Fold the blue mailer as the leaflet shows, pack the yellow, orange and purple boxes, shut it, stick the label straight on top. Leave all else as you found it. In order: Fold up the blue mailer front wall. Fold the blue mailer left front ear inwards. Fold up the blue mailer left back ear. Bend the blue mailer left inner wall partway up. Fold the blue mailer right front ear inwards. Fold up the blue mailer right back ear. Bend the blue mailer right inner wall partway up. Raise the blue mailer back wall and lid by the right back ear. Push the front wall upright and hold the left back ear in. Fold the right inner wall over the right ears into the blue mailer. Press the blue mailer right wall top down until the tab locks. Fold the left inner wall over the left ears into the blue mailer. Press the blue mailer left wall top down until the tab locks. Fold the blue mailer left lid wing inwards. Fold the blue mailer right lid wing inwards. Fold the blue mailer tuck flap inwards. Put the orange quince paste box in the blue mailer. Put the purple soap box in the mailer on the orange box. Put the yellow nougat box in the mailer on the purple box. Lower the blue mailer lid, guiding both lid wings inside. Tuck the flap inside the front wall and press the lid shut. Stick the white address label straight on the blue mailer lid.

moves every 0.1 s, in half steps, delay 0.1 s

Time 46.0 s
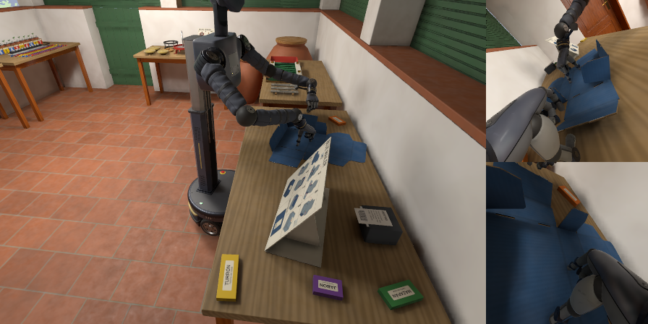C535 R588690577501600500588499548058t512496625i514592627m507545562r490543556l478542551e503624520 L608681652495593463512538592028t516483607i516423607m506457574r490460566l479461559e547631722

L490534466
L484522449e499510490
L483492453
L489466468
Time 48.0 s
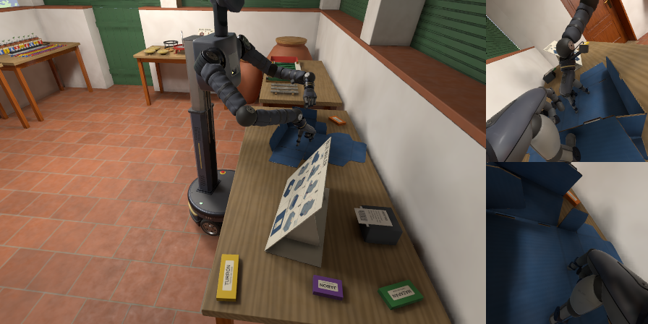C535 R588690577501600500588499548058t512496625i514592627m507545562r490543556l478542551e503624520 L595662624496594466512534593028t517482607i516423607m506457574r490460566l479461559e551629718

L527522548t499501500
L525518545
L516488528
L508460510
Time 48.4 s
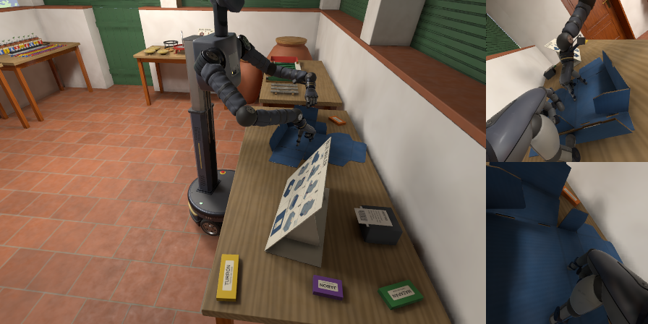C535 R588690577501600500588499548058t512496625i514592627m507545562r490543556l478542551e503624520 L600665634495594466512534593029t516483607i516423607m506457574r490460566l479461559e549629722

L504466500
hold
L504502498
hold
hold
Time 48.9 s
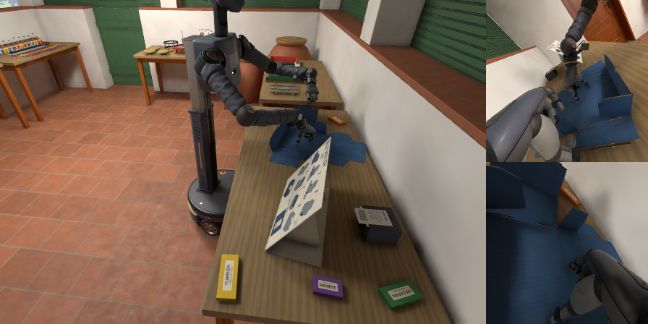C535 R588690577501600500588499548058t512496625i514592627m507545562r490543556l478542551e503624520 L600659635496594466512534593029t516483607i516423607m506457574r490460566l479461559e550626724

Lt501503504i499493503m500499504r500500501
Lt502517512i500476507m498488524r499501512l500501506
Lt501532511i502459503m497454539r497477541l499494528
Lt499543498i505461496m498423528r496434545l494461544
Lt497535488i505476494m500428506r498418524l491420521
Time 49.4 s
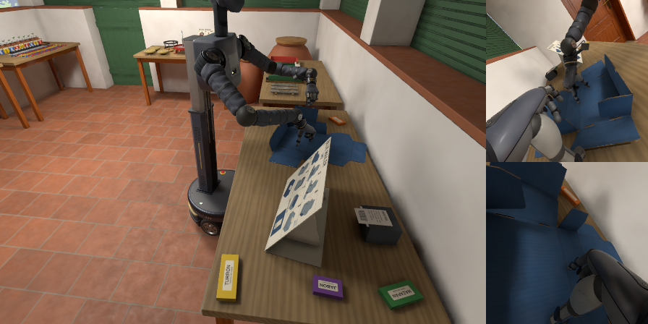C535 R588690577501600500588499548058t512496625i514592627m507545562r490543556l478542551e503624520 L600659634495594466512534593085t517508620i517389614m503428611r488450598l478460581e550626724

Li503488495r500440498l490425494
Ll496461481
Lt500502498r501488493l501489490
R495522501t503509502 Ll501495494
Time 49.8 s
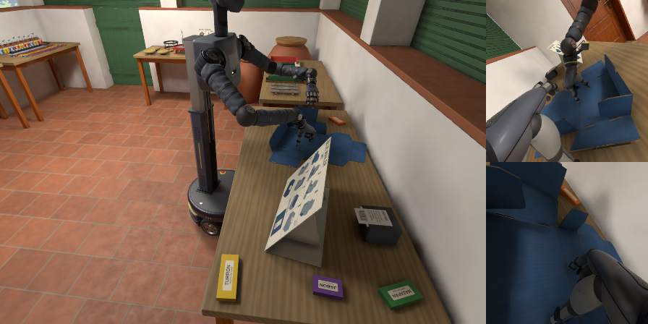C535 R588690577501600500588499548058t512496625i514592627m507545562r490543556l478542551e503624520 L600659634495594466512534593096t515536607i521371607m504370609r487375608l469380589e550626724

R495498501t503505501i501500500m500499503r500499502l500499501
R491472499t503500499i501506498m500499512r500497510l501497509 L504500498502498501500t500497504i500504504m500505504r500504504l501502503
R472448500500506500500t502504498i501499498 L498484483506490501500t500489509i500511510m500512510r500512510l502509510
R446438496499512497500t500505496i500499498 L492468465509480501500t500488509i500512510m500512510r500512510l502509510e511480504
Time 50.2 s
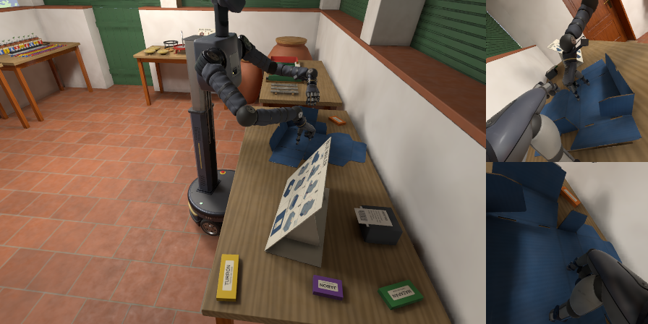C535 R586686577500600500588500547054t515499625i515593627m507543570r490540562l479539557e502623519 L601659634495594467510533594096t515534609i521373610m504373611r488373608l470378587e550626724

R428446493500514496500t500509492i500497497 L486470457509476501500t500489507i500514510m500513509r500513509l501511509
R422458491500514496500t501512485i500493488 L481482454511478502500i500515509m500513508r500513508l501511509
R422466494499514497500t501510485i501489482e446492466 L479496453511478502500t500496502m500513506r500512505l500510507
R421472496500514500500t500504491i501490485e446492469 L478504455508478502500t500497502i500508504m500506503r500506503l500505504
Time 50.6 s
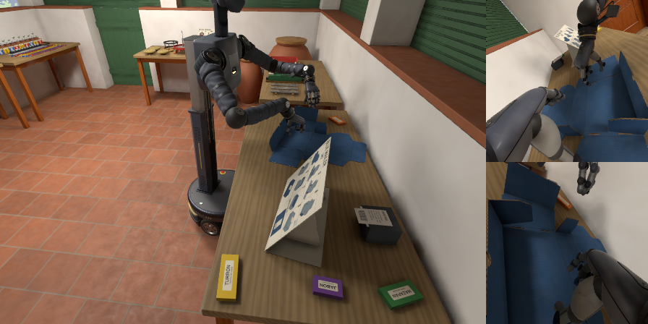C535 R570675575503600500593497538036t516513613i515583619m507544574r490540566l479539560e491621510 L597654624499597475494525597096t515521618i521391623m504390624r488390620l472392600e552623723

R417480495501514498500t500504497i500499502l500501499e443496474 L472510456508478502500t500495503m500504501r500504501l500503502
R413486493499514497500t500512497i500493502m500500497r500501498l500501498 L469516454508478502500t500492504
R413494491501514498500t500502500i500497497m500499500r500501500l500500499 L468524451508480502500
R416502490501516498500t500505499i501491492m500499498r500500498l500500499 L467532450510480503500t500495502m500499500
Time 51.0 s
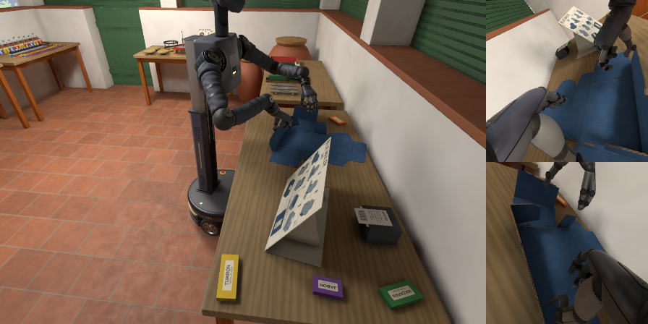C535 R552670574506600499596495527022t516522606i516574612m507544573r490540565l479539559e478620504 L591657614501598481477519596096t515514622i521398626m504396626r488396622l472397603e554625719

R417512488501518498500t501509498i502489492m500500497r500500497l501500497 L467542453511476502500t500494502i500502501m500502500
R418522486501518498500t500496500i499504500m500500501r500500501l500500501 L466548455511476502500t500498501i500498500m500501500
R423534485501520498500 L468556456510476503500t500495501i500501500
R432548481502522497500r500500502l500500502 L470564460511476504500t500501500i500498499m500499500
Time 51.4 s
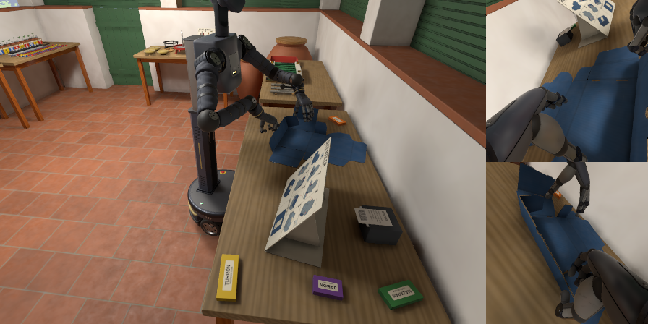C535 R533674572507600500599493513019t516523606i517571607m507543573r490540564l479539558e462621501 L584666604502599489461511591096t515510624i521398626m504397626r488396622l472397603e554632710

R450564478502524497500r500500501 L477570468512476503500
R466572478501524498500i500501500e464514509 L485568475511476502500
R483566481501520498500t500499500 L490558485510480503500
R495554485499514497500 L498544492506486501500
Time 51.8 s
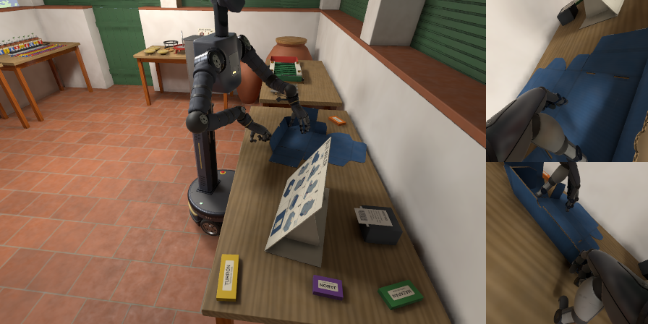C535 R523688567510600500599490495027t516518607i516576608m507543574r490540566l479539559e450623503 L579681598500600498445502583096t515510624i520401626m504396626r488396622l472397603e549642699

R500532493 L499540497
R501510498500502500500 L500538500502498501500
L499534502
R500500500 L500528500
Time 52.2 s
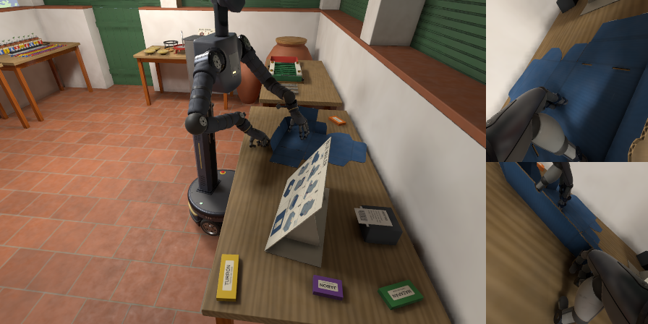C535 R523693565511599499599489490028t516517607i516577608m507543574r490540566l479539559e448625504 L579690597499600500441500580096t515510624i520401626m504397625r488396622l472397603e546645695

L499526502
Li501494498
Li501493498
Li501492497m501497501
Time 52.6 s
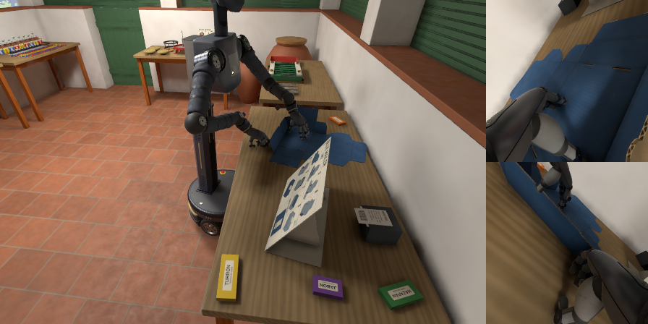C535 R523693566511599499599489490028t516517607i516577608m507543574r490540566l479539559e448625504 L579690597502600498440503580096t515511623i521401626m504398624r488396622l472397603e545646695

L498522503t501498501
Li500499500
R504500498 L498522503t501497501i500499500m501496502
R506500497
Lm501495502
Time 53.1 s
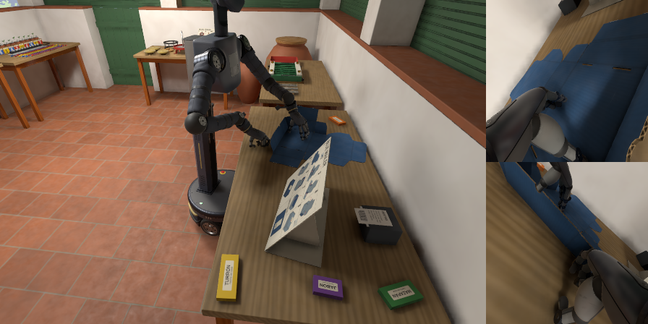C535 R523693565511599499599489490028t516517607i516577608m507543574r490540566l479539559e448625504 L579690597502600498440503580096t515511623i521396625m504398625r488396622l472397603e545646695

R504502498
Lt501497501
Lm501494501
R518502485500504500500 Lm501494500
R543502462502508501500
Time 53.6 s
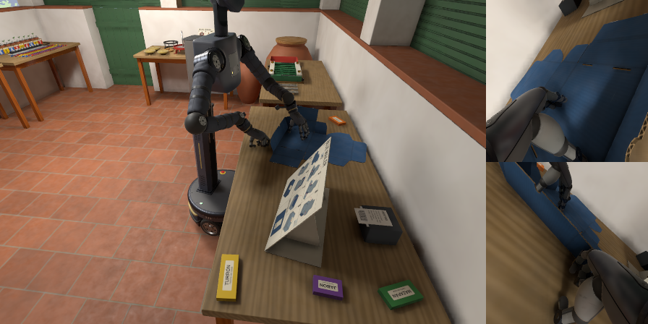C535 R523693565511599499599489490028t516517607i516577608m507543574r490540566l479539559e448625504 L579690597502600497440503580096t515510624i521397625m504398626r488396622l472397603e545646696

R563500460501512503500 Lm501494500
R574496481501514503500 Lm501494500
R569488508501516503500e559530518
R551476528500516504500
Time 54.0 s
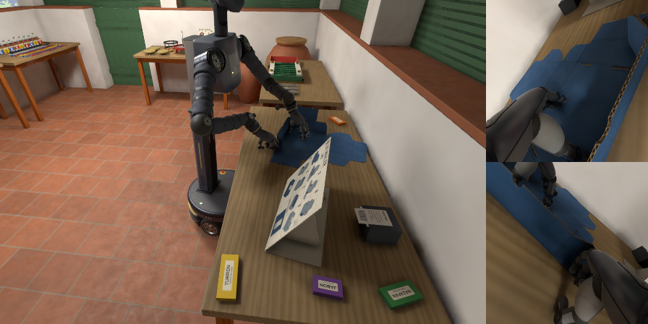C535 R536693560509600498598490481028t516517607i516576608m507543574r490540566l479539559e454627505 L579690597502600498440503580096t515509624i521397625m504396625r488396622l472397603e545646696

R532464540500516504500
R518458545501518503500
R512466542501514503500t500502499i500499499 Lt500499500m501495501
R514482536t501505499i501496499m500500499r500500499l500500499
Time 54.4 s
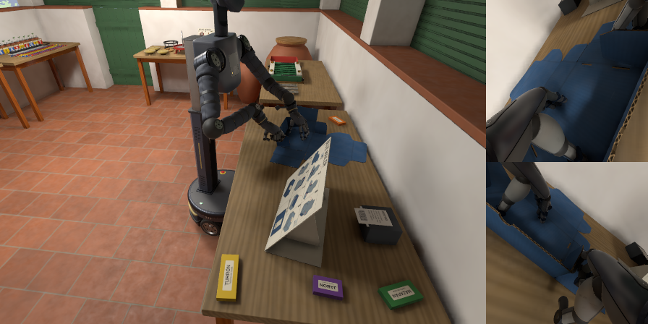C535 R542684568507600498594493468028t516517607i516576608m507543574r490540566l479539559e466635511 L579690597502600498440503580096t515509624i521397625m504396625r488396622l472397603e545646695

R515494530500496500500t501508499i501492498m500500497r500500497l500500498
R515498525500488500500t501513497i502487496l501500497
R515500522500486500500t501512497i502489496m500500497r500500497l501501497
R512502519500486500500t501511496i502490496m500500497r500500497
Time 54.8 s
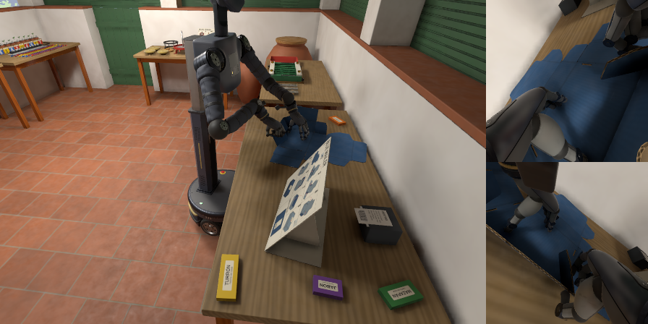C535 R545682575507600498596493472012t517528605i518566605m507543571r490540563l479539557e471638515 L579690597502600498440503580096t515510624i521397625m504396625r488396622l472397603e545646696

R510502515502488501500t500504500i500497500m500500497r500500497l500501498 Lt500499500m501496500
R509502512502490501500t501501501i500499502m500500497r500500497l500500498
R507502511t501501501i500499502m500500497l500500498e512496500
R507502509500498500500t501500500i500500501m500500497r500501497l500501498e512498503
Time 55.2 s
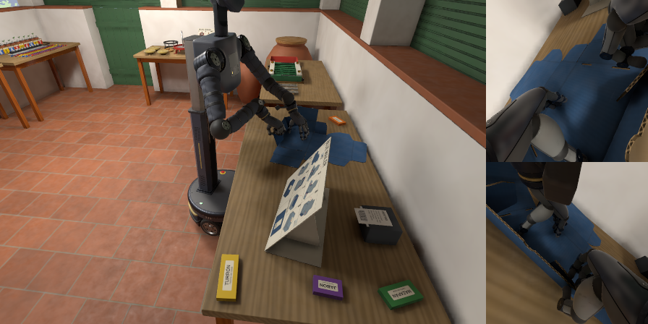C535 R546682578507600499598493480004t517533604i518562605m507543567r490540560l479540554e473638516 L579690597502600498440503580096t515510623i521397625m504396625r488396622l472397603e545646696

R509502505t501505499i501495500m500500497l500501498 Lt500499500m501496501
R508502502m500501498l500501498
R507500500t500506499i500495499m500501498r500501499
R507502500t500506498i500494498m500501499 Lt500498500
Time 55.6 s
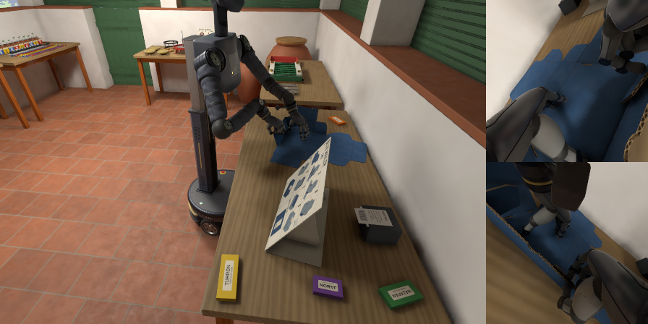C535 R547682580507600499598493480002t518535605i519559606m507544564r490541557l478541551e475638517 L579690597502600498440503580096t515510623i521397625m504396625r488396622l472397603e545646696

R509502501t501508497i501492497r499501499 Lt500496501
R509502501t501509496i501491496r499501499
R507504500t501508496i501492496 Lt500495501
Rt501508497 Lm501497501
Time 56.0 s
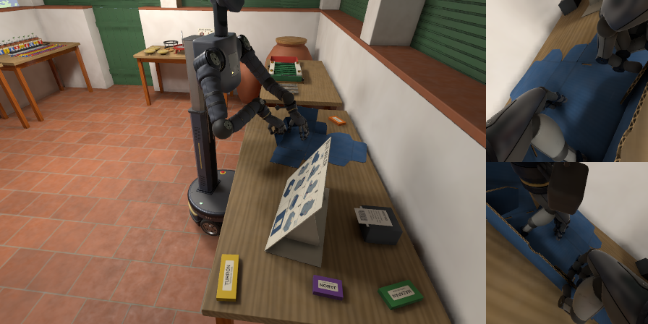C535 R548682579508600499598492480001t518536605i518559607m507545563r490542556l478542551e476638517 L579690597502600498440503580096t515510623i521397625m504396625r488396622l472397603e545646696

R501484498499494497500t501504499i501496499
R500444500497484485500t500499500i500499500
R501434498497484482500t500498499i500501499 Lt500496501
R501466498498492492500t499496500i499504500
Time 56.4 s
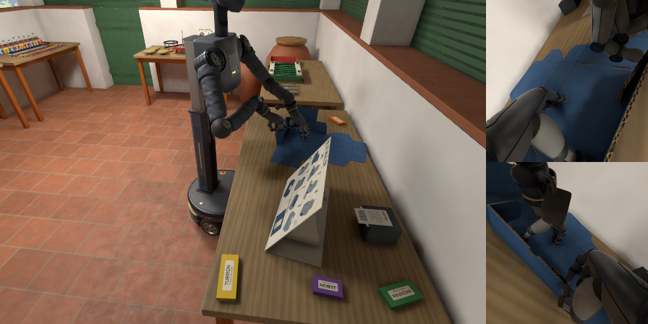C535 R548674580515599498598485487000t518536605i519558607m507545563r490543556l478542551e475636515 L579690597502600498440503580096t515509623i521397625m504395625r488396622l472397603e545646696

Rt499489501i498512500m500499505r500498504l500499504 Lm501498501
Rt498484502i498516501m500498507r500499504l500499503
R504502498t497487501i498513500m500499507r500500505l501498506
R502502497t498492500i499507500m500500506r500499505l501499503
